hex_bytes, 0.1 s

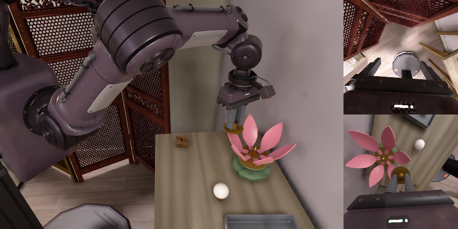R 169 391 518, -1 100 0, -87 -1 -49, 19. L -288 341 952, 0 100 0, 80 0 -60, 110. Base. Camera 577, -2 57 82, 100 3 0

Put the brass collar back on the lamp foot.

88A71C847800800800FFF800800800800800800000800800800
